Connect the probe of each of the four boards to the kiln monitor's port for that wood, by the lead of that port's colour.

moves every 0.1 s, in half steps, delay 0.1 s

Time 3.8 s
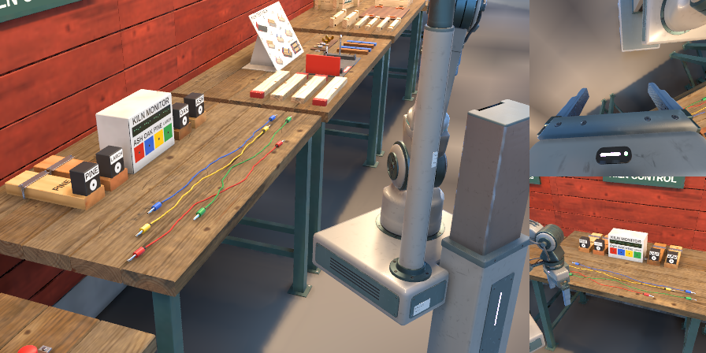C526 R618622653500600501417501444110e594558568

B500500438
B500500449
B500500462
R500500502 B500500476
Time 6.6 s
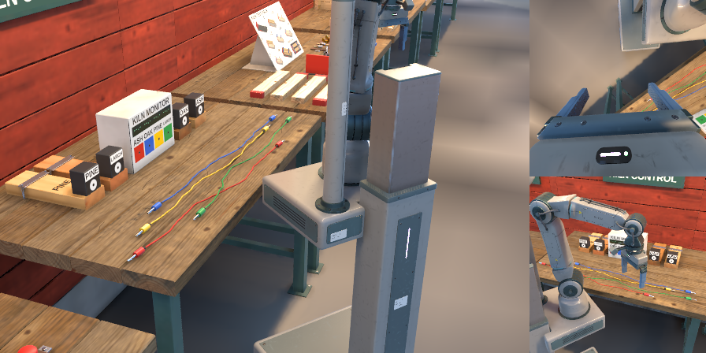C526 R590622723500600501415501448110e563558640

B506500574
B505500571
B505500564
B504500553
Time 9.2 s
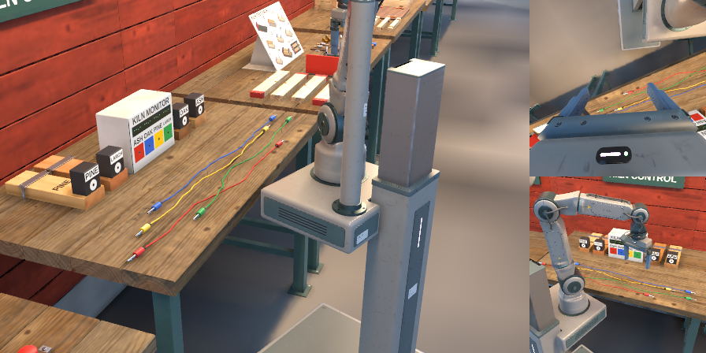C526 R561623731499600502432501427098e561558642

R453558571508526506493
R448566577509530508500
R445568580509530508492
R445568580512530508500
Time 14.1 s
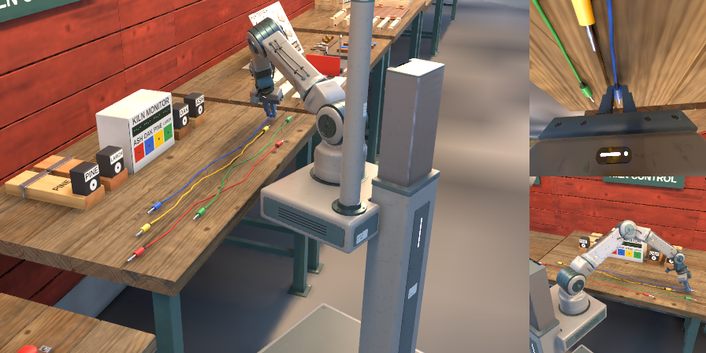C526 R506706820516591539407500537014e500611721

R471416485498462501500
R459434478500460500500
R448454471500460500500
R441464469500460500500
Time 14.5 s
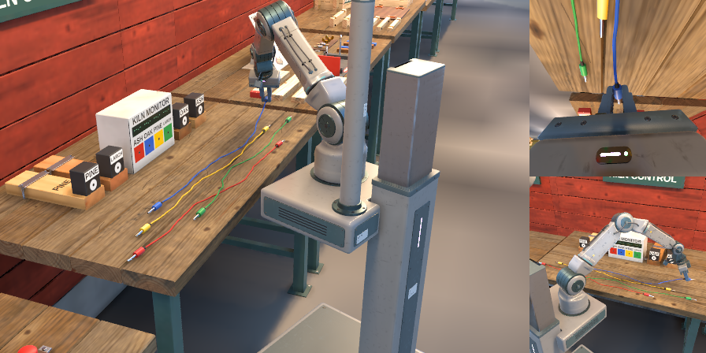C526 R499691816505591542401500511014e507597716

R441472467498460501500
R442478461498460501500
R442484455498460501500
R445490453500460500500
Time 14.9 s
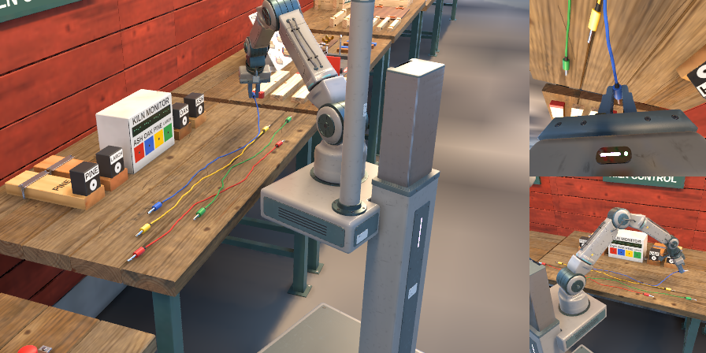C526 R487685809493591541402500483014e511589712

R447496448500460500500
R448500444500460500500
R450504440498460501500
R451508439498460501500
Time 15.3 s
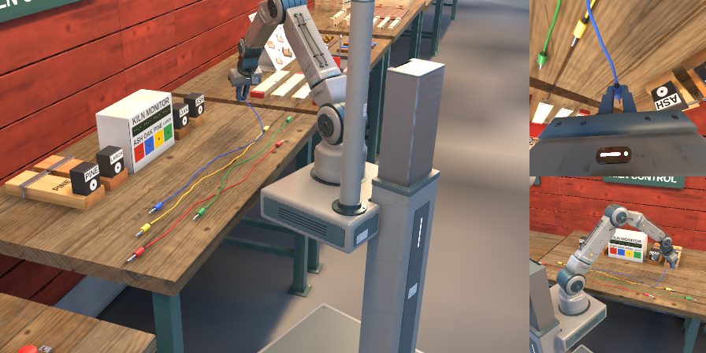C526 R475685797480591537412500452014e517583708

R452514436498460501500
R453516435500460500500
R453518432500460500500
R453520432498460501500
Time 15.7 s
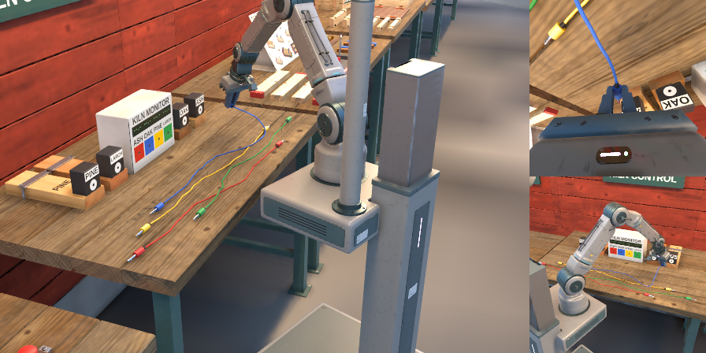C526 R466687785472591531427501432014e519581708

R452520436498460501500
R450524443498460501500
R441532464500464500500
R437542486500468500500
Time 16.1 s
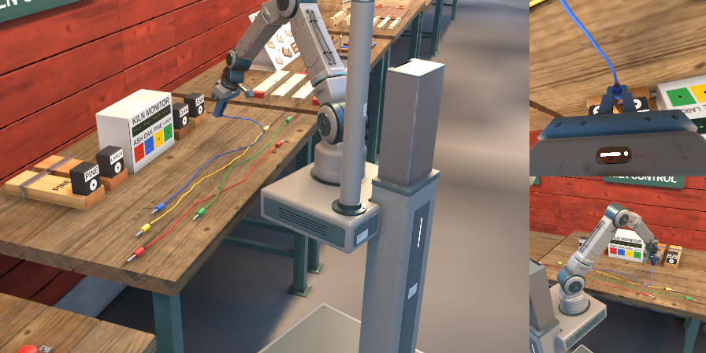C526 R456692773464591522449500414014e522582709

R442540503500476500500
R457532509498484501500
R477516507
R493506504500498500500
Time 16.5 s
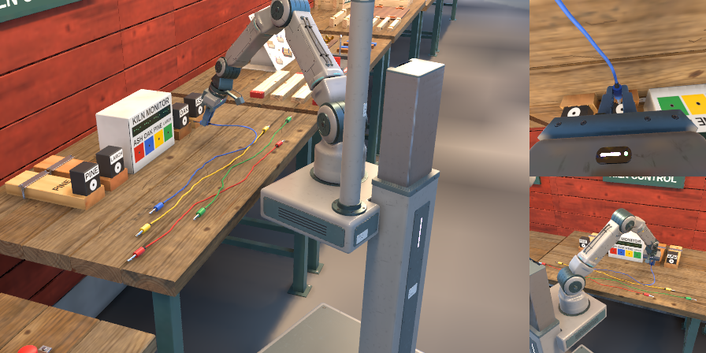C526 R445700773461591515463500407014e517591717

hold
hold
hold
hold
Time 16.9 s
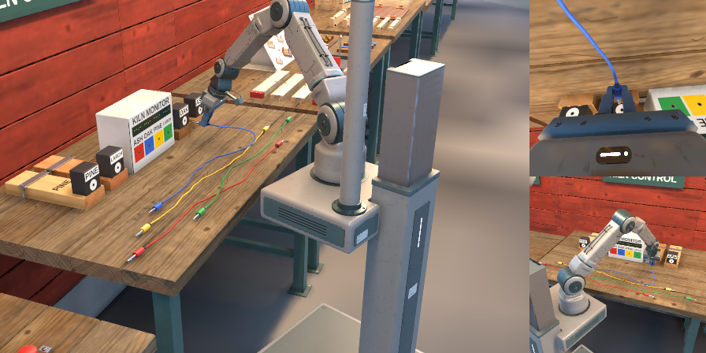C526 R445700773461591515463500407014e517592717

hold
R493496498
R485494498
R479494500
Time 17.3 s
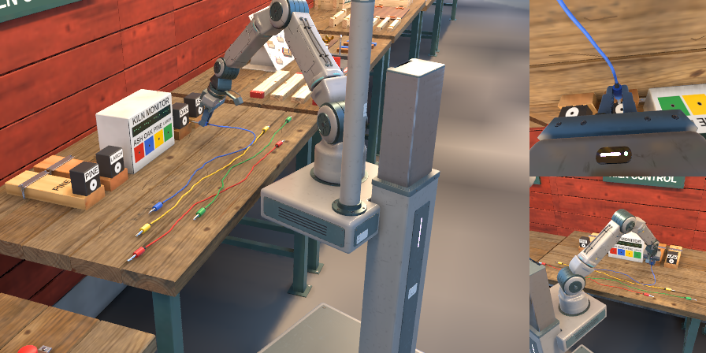C526 R444699773461591515463500407014e517592717

R477498504
R477500510
R477502510
R478500509
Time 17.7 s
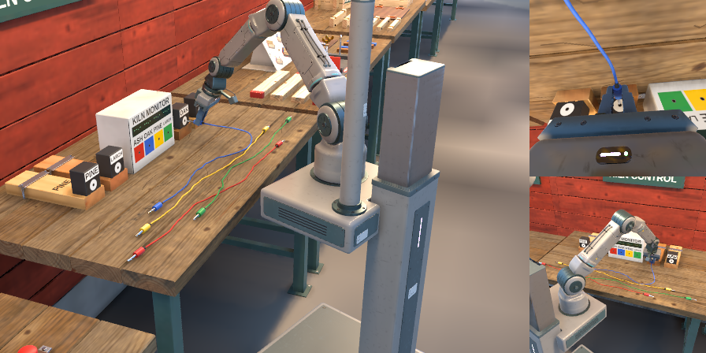C526 R439699774461591515463500407014e514593717

R480498507
R488500505
R494500502
hold
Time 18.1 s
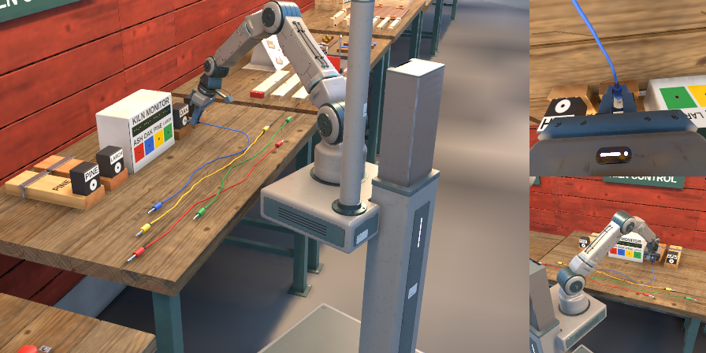C526 R436699776461591515463500407014e511595717

hold
R490500504
R480500507
R472500511
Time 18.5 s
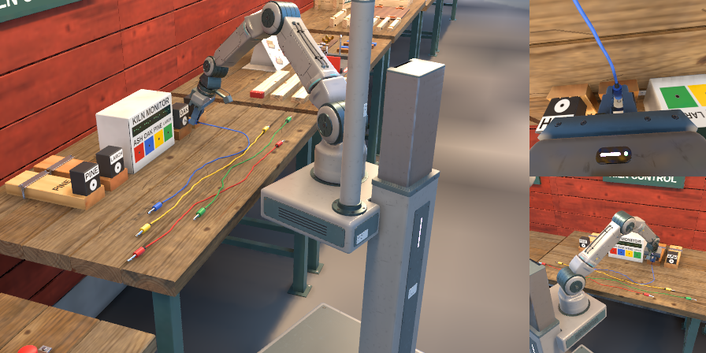C526 R435699776461591515463500407014e511596717

R471500512
R469500514
R468500515
R475500511
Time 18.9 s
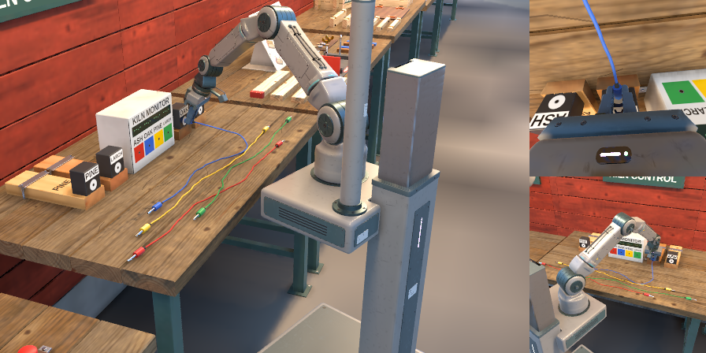C526 R431699778462591514463499407014e507599718

hold
R478500509504500504500
hold
hold
R491500505
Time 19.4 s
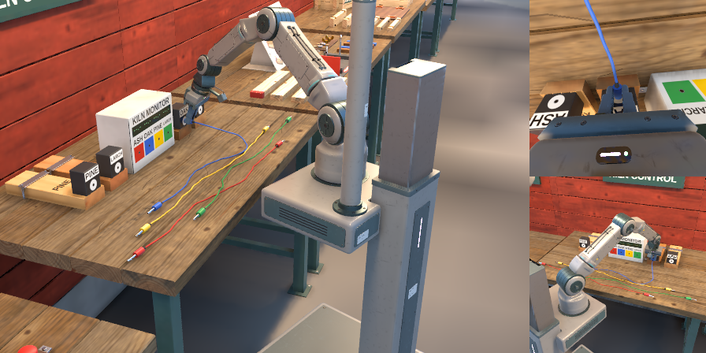C526 R431699778463592514464499407014e506600718

R500500500
R503500500
R503500500
hold
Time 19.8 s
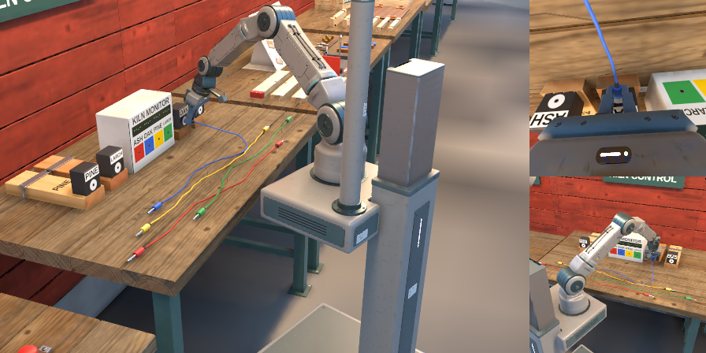C526 R431699778461591515463500407014e507599718

hold
R503500500500500500518
hold
hold
hold
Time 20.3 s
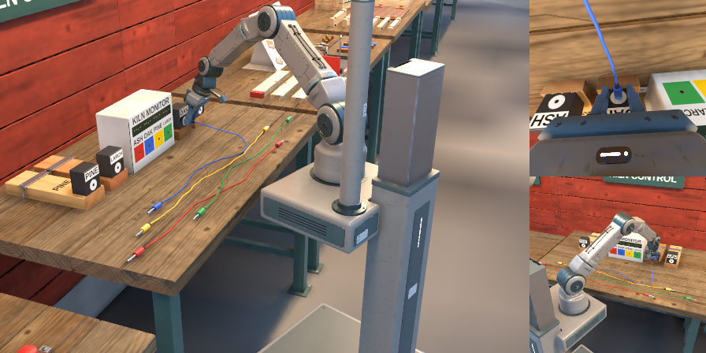C526 R431699777461591515463500407032e508599718

hold
R497498500
hold
R499500498
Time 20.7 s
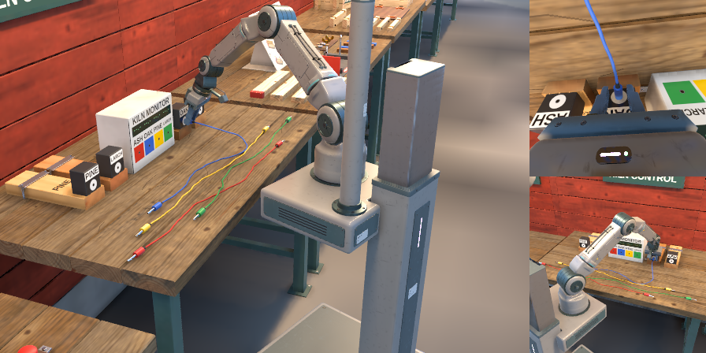C526 R431699778461591515463500407032e508599718

hold
R506490498500496500500
R513468494500492500500
R520448477500482500500
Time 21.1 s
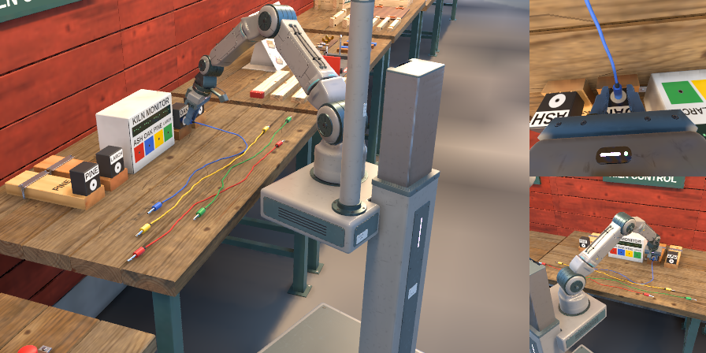C526 R432697777461591515465500406032e508598718

R523438450500472500500
R515450423500466500500
R501474398498466501500
R490496383497466500500e510466469
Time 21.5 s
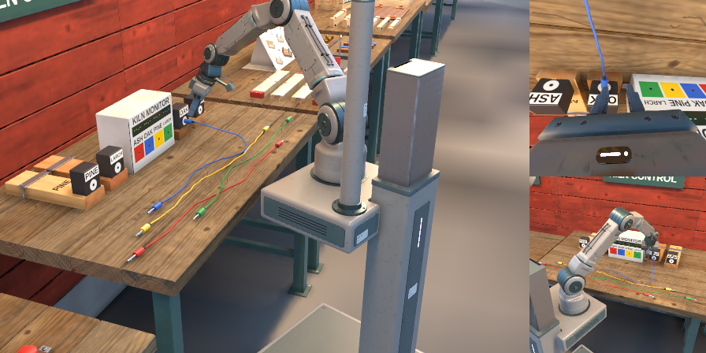C526 R435687766459591507484501401032e516589714

R489504379499466498500e505470469
R489502379500466500500e505474472
R489502382500466500500
R489502382498466501500
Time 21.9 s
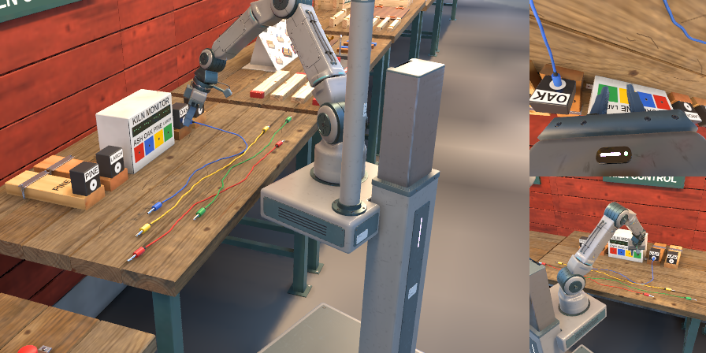C526 R433687741458591497508500400032e518583708

R488502380498466501500
R491502380499468498500
R489502382499468498500
R489504379500466500500
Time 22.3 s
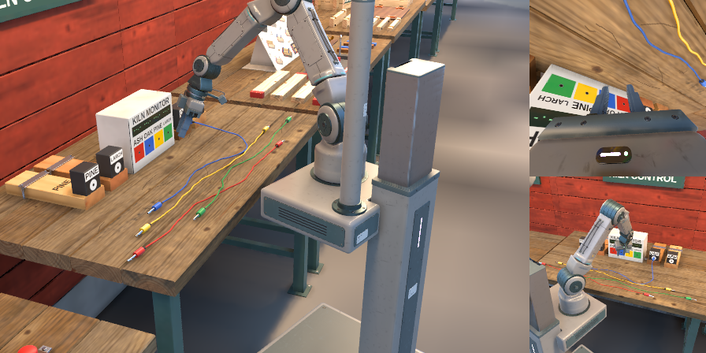C526 R430688716460591487531500405032e518579703

R492504382498466501500
R492502382498466501500
R490502383500468500500
R489502382500468500500
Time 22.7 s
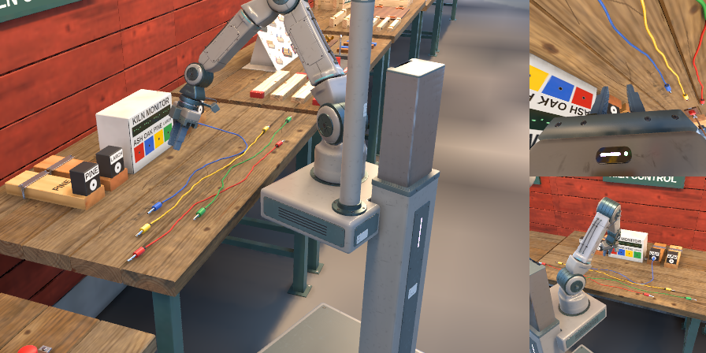C526 R428689692464591478553500415032e515578699

R489502382500466500500
R492506382499466498500
R493508383499466498500
R492518388498464501500
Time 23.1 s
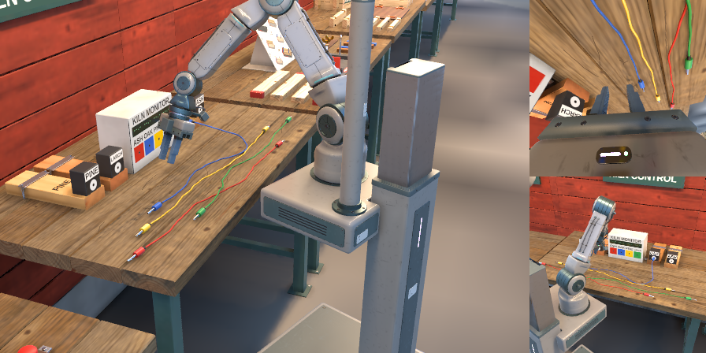C526 R426690667471591470571500430032e509578694

R494534396498464501500
R497546418500466500500
R498544440500472500500
R501532467500482500500
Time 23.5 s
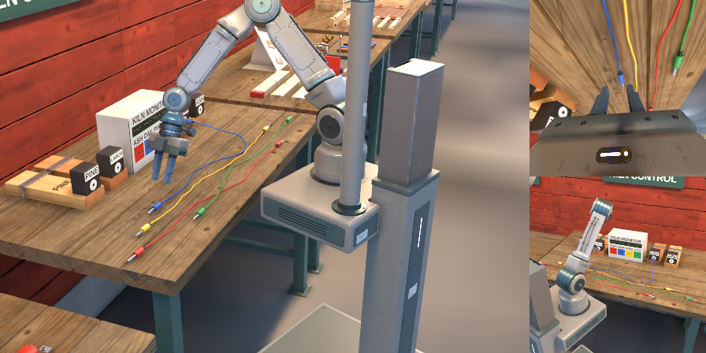C526 R424697647479591464587500450032e498583690

R502514487
hold
R500500500
hold
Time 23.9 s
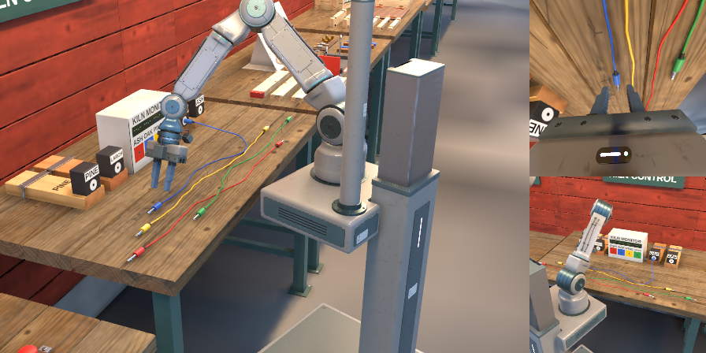C526 R424700644481591463589500455032e494586690

hold
hold
R496512495
R491526489
R488538484
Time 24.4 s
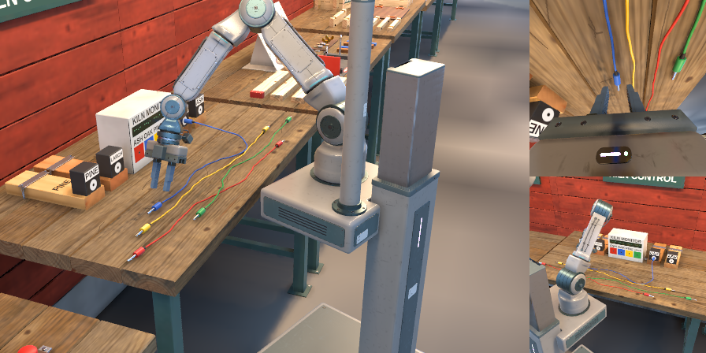C526 R424701644481591463589500454032e492588690

R487542482500498500500
R492540488
R496534495
R500524500
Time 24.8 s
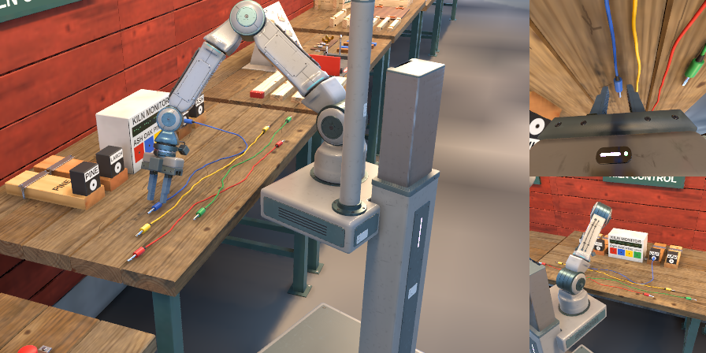C526 R421709641482591462589500455032e487592689

R500518500
hold
hold
R500504500500500500468
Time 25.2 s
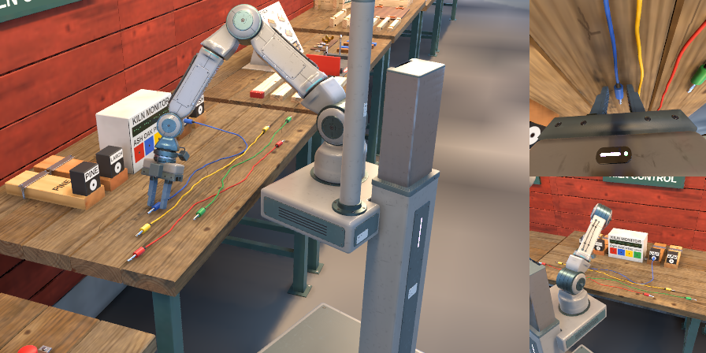C526 R421712641481591462589500455032e485595689

hold
hold
R503504497499500498500
hold
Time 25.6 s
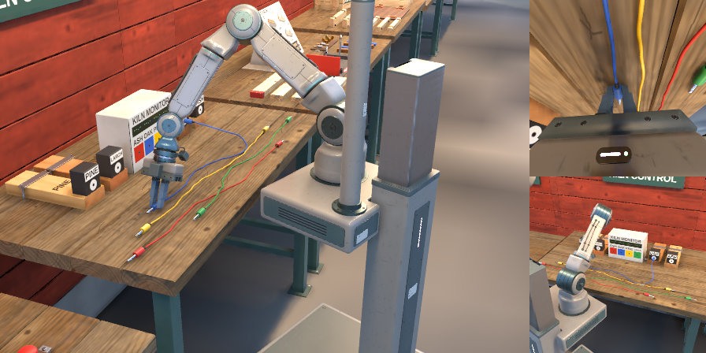C526 R421712641480591463589501455014e486595689

hold
hold
hold
R503482497499506498500
R503458500499514498500
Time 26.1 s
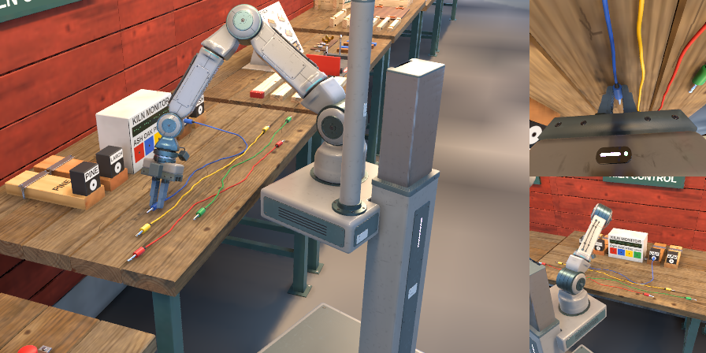C526 R421712641480591462589501455014e486595690

R499428508500524500500
R499416520500532500500
R500428537502538499500
R504452555502540499500
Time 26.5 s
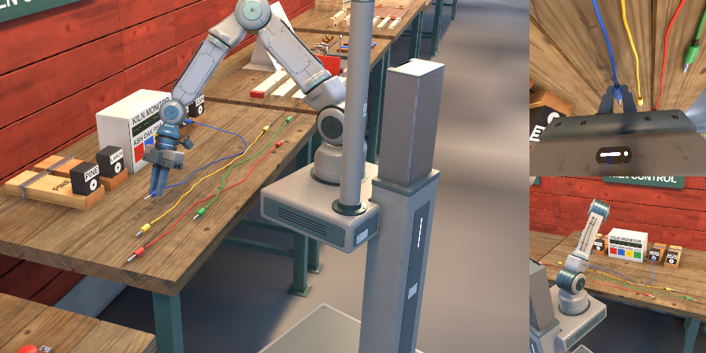C526 R421698644474590466579500439014e496582684

R505476570500540500500
R508488578500540500500
R509496583500538500500
R509496583500538500500
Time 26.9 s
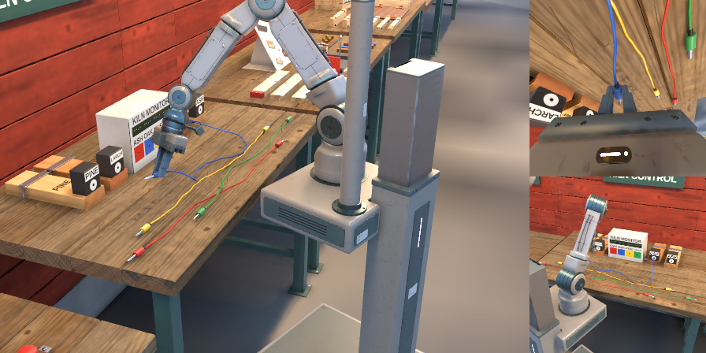C526 R423693658466591475559500419014e503577684

R509498583500540500500
R509496583503540500500
R510496581503540500500
R512496583502540499500
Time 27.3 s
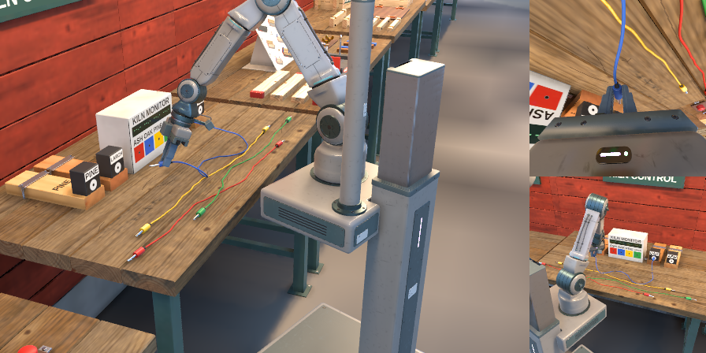C526 R424692673461591484537500407014e507575685

R512496583500540500500
R509496583500538500500
R510496581500538500500
R512496583502540499500
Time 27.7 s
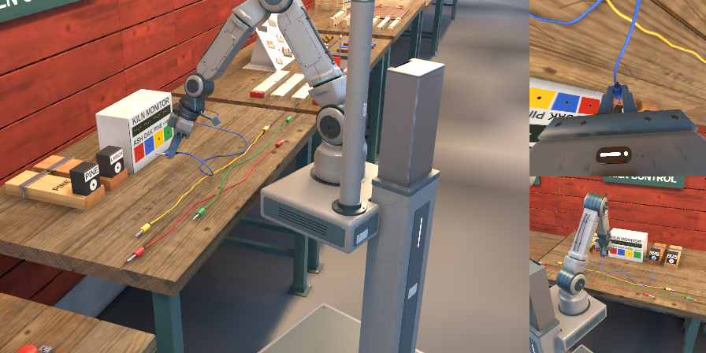C526 R427692690458591496509500400014e509573684

R508498581502540499500
R499504578502538499500
R482520567500534500500
R463532554501532502500
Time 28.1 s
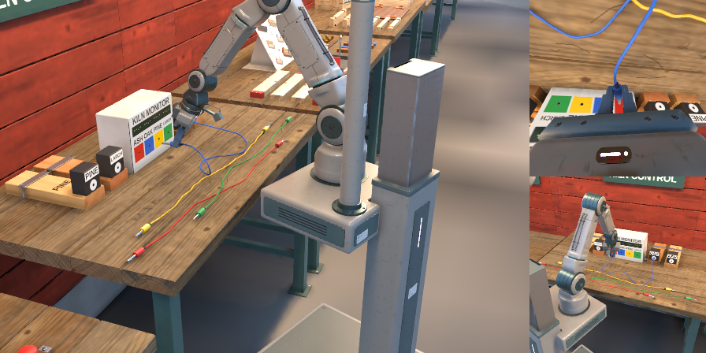C526 R428691707459591507482500402014e507573682

R457536536503524500500
R462530520503516500500
R477516510
hold
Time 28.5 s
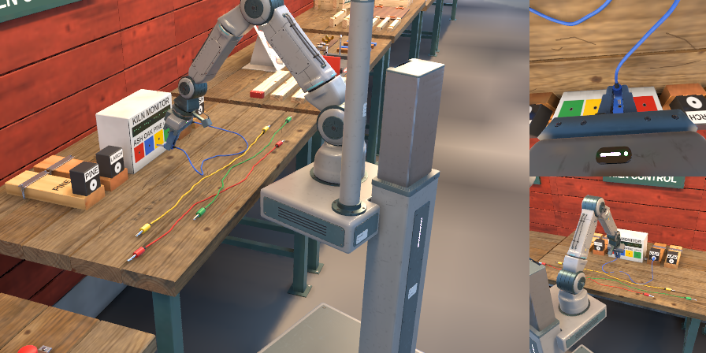C526 R421698715461591515464500407014e497580680

hold
hold
hold
hold
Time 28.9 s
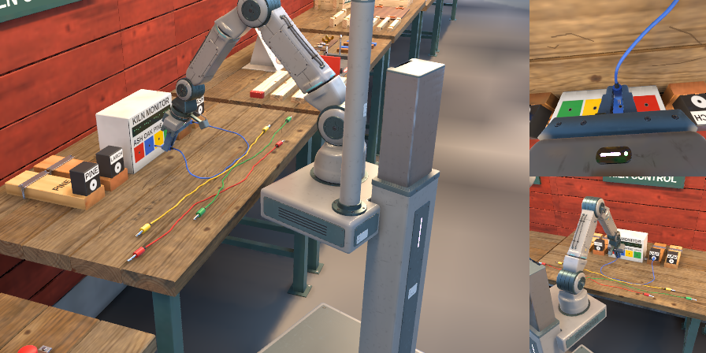C526 R419698716461591516464500407014e495581680

R494502502
R487502503499502498500
R483502505
R480500504500500500500
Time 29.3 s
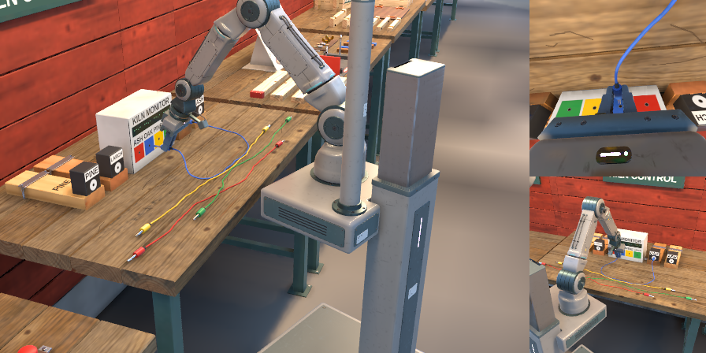C526 R418699716461591516463500407014e494581680

R480500507
R478500509
R477500510
R474500510
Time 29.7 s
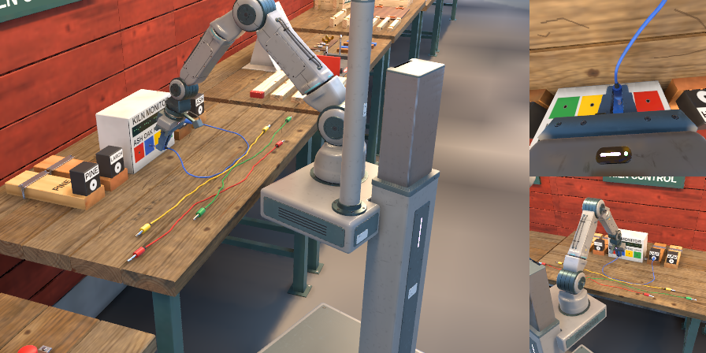C526 R414699718461591515463500407014e492584680

R474500510
R471500512
R468500512
R464500513
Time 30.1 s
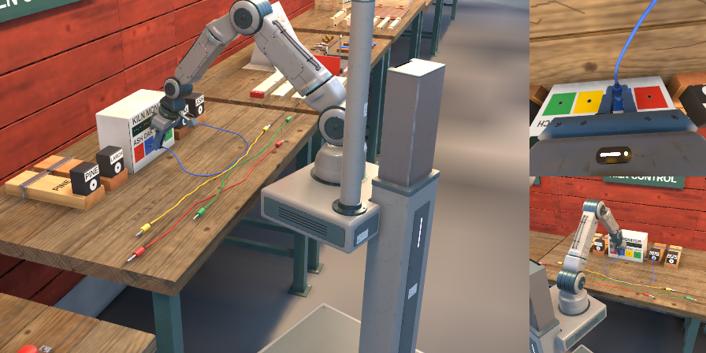C526 R410699719462591515463500407014e489586681

R471500512
hold
hold
R491500505
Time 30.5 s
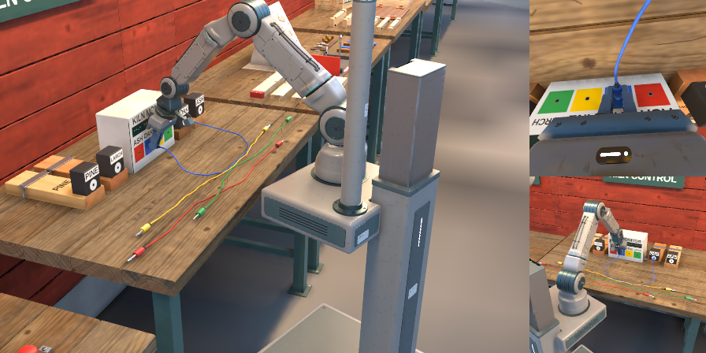C526 R408699720463592515463500407014e488588681

R500498500
R503498500
hold
R502498499
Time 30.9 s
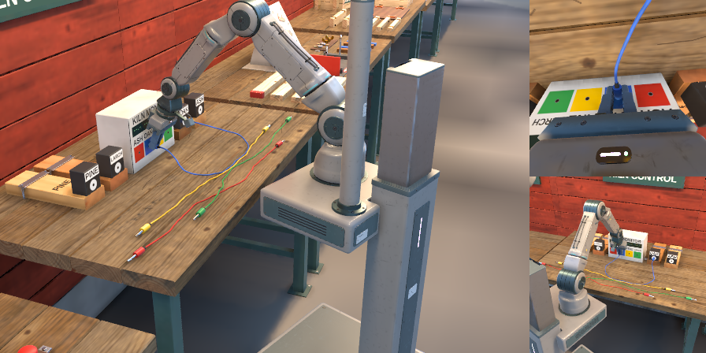C526 R408699720462591515463500407014e488587681

hold
hold
R502498499498500501518
hold
hold
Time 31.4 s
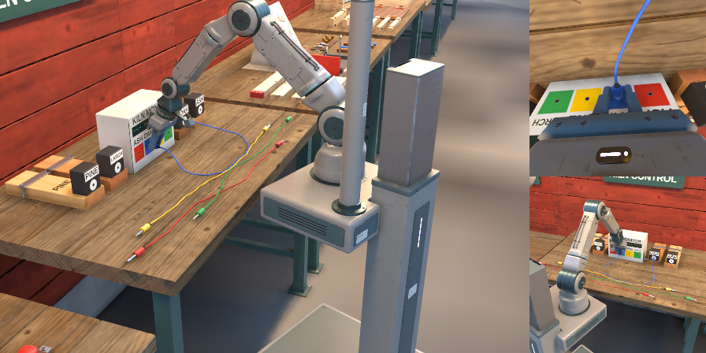C526 R408699720461591515463500407032e489587681

hold
hold
R501500502
hold
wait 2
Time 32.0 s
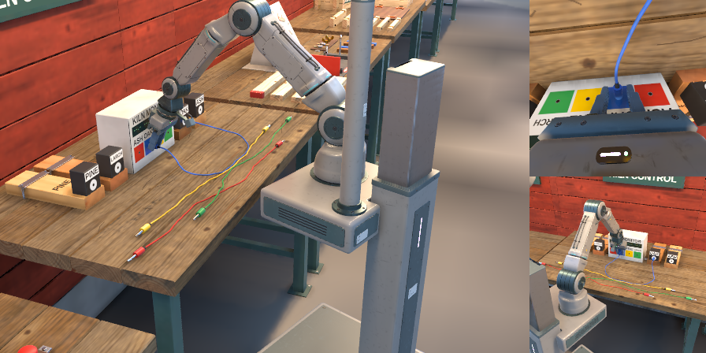C526 R408699720461591515463499407032e489587681

R509482498500506500500
R519462497502512499500
R537442502503520500500
R552440513500528500500
R566458538500536500500
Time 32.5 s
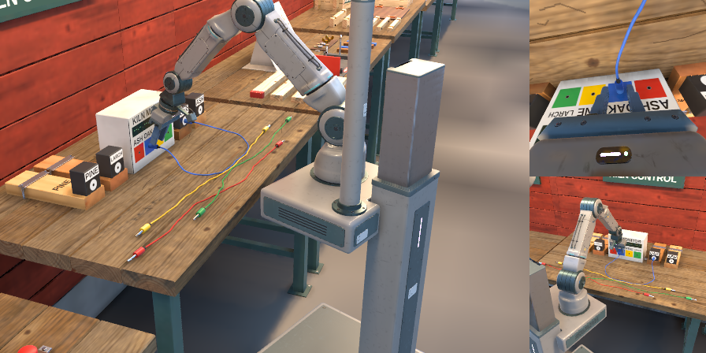C526 R412692720462591519456500410032e492582676

R573482556500538500500
R577500566500538500500e511490488
R578502570500538500500e506494495
R579502572502538499500
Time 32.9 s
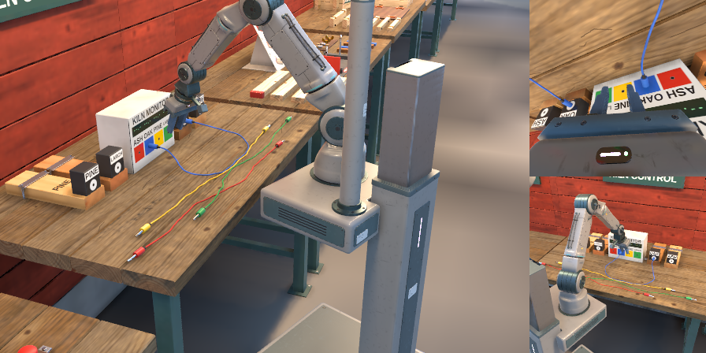C526 R427687729468591527434499425032e497577672

R578502570502538499500
R579504569502538499500
R579504569500538500500
R579504569500538500500
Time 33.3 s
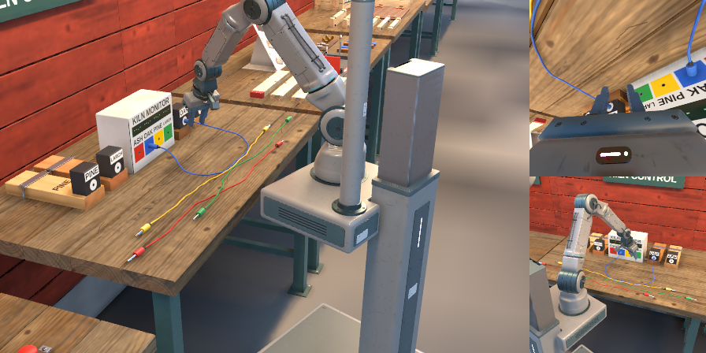C526 R443687744477591535417500445032e498576672

R579502569500538500500
R581502567502538499500
R581504567502538499500
R579504569500538500500
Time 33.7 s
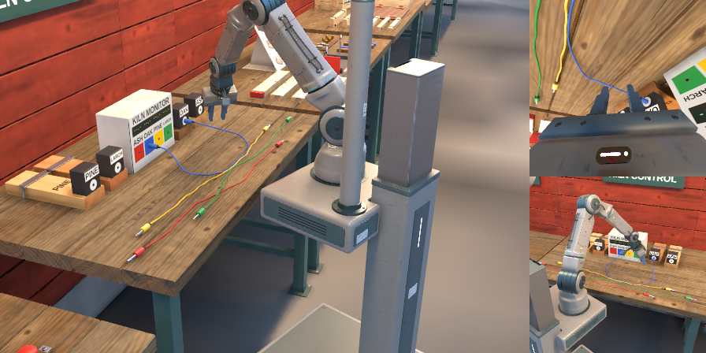C526 R460688758487591540405500469032e498577676

R579502569500538500500
R579502566500538500500
R579504566502536499500
R577508566502536499500
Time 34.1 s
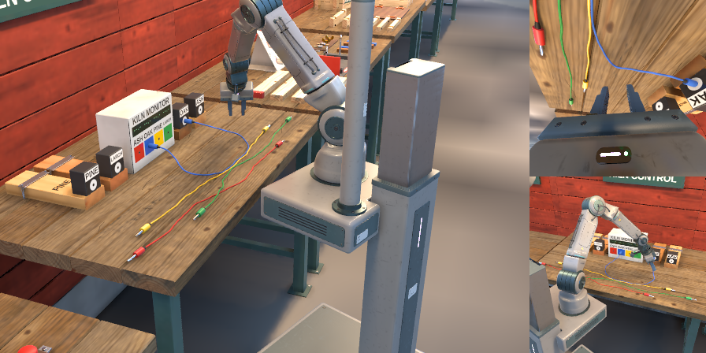C526 R476689772498591542400500496032e496580681

R575516561500538500500
R569530554500538500500
R561540548502536499500
R546542534502528499500
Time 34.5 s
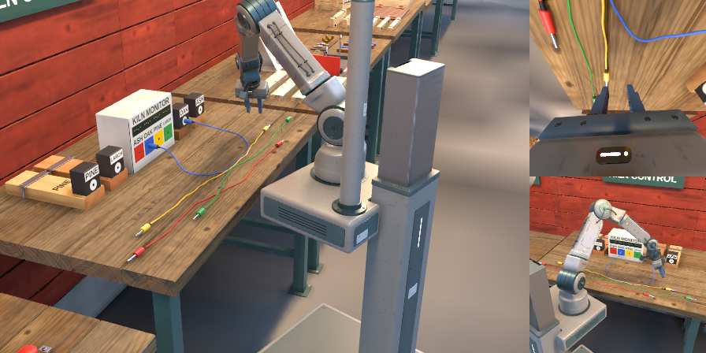C526 R492692784509591541403500523032e494587690

R531536523500520500500
R518520511500510500500
R507508505
hold
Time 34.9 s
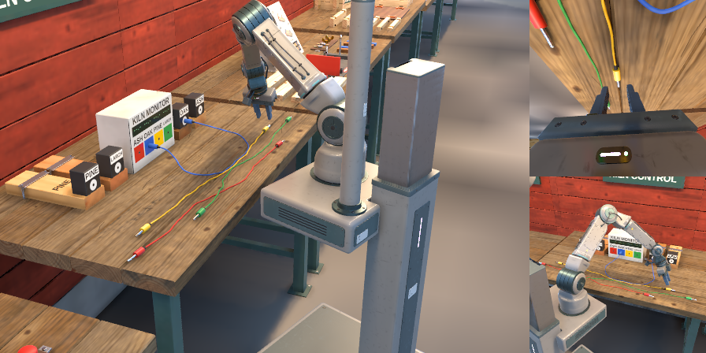C526 R499700790516591539407500538032e490594696

hold
hold
R500514503500498500500
R501530504500496500500
R501544504500496500500
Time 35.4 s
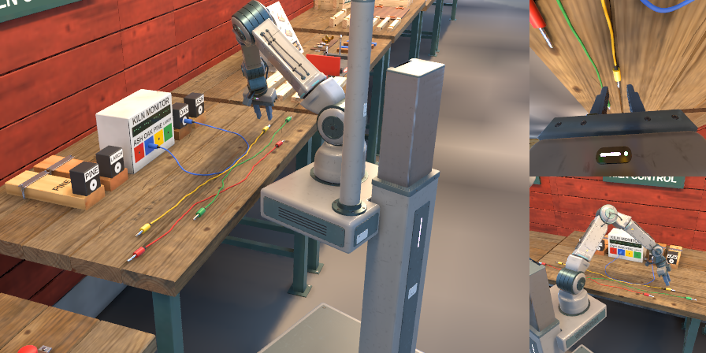C526 R499701790516591539407500537032e490594697

R503546503500496500500
R501542502
R501532502500498500500
R500522500
